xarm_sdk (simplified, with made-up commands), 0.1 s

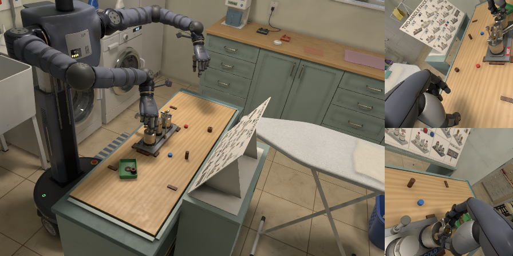R 534 7 973, -1 -7 -100, 81 -58 3, 25, tips 14 27 124, 24 65 125, 7 69 125, -10 43 56, -22 42 51. L 482 436 1075, 0 0 -100, -84 55 0, 27, tips 15 -17 125, 15 -76 126, 6 -43 74, -10 -40 66, -22 -39 59. Base. Camera 1205 -856 1774, -39 72 -58, 83 55 12
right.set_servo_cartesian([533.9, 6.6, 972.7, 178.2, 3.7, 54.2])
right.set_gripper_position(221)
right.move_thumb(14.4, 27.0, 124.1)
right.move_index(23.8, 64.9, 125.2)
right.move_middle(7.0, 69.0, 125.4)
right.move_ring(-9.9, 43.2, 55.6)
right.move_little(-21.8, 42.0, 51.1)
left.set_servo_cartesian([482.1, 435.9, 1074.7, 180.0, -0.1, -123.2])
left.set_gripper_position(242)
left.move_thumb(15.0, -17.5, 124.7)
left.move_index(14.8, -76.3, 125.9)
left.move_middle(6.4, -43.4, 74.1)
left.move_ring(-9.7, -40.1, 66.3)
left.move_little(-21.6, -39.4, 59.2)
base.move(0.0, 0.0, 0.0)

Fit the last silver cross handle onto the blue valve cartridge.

right.set_servo_cartesian([534.0, 6.9, 967.6, 178.2, 3.8, 54.2])
right.set_gripper_position(89)
right.move_thumb(14.3, 36.9, 122.0)
right.move_index(24.4, 63.4, 124.9)
right.move_middle(6.2, 62.8, 123.3)
right.move_ring(-10.0, 43.5, 55.4)
right.move_little(-21.3, 41.5, 51.8)
left.set_servo_cartesian([482.2, 435.9, 1074.6, 180.0, -0.1, -123.2])
left.set_gripper_position(240)
left.move_thumb(14.9, -17.6, 124.7)
left.move_index(14.7, -75.9, 125.9)
left.move_middle(6.3, -43.4, 73.4)
left.move_ring(-9.7, -40.1, 66.5)
left.move_little(-20.6, -38.9, 60.0)
base.move(0.2, 0.0, 0.0)
